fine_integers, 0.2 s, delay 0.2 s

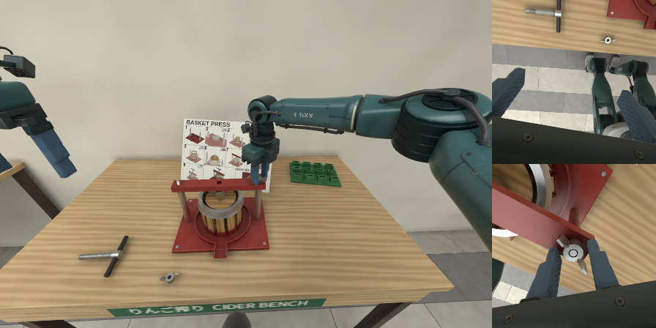R 549 -64 209, -1 0 -100, 67 -74 -1, 32. L 363 327 391, -1 -1 -100, -15 -99 1, 110. Base. Head -2 34. Camera 118 -4 552, 83 -3 -56, -4 -100 0
54914,-6425,20947,-29246,-11298,125,3221,36334,32657,39147,31241,-2309,-108,10999,0,0,0,-418,5936

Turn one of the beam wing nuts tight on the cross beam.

54915,-6417,20943,-29266,-11243,133,755,36336,32659,39145,31241,-2310,-109,10999,-15,0,-1,-434,5936
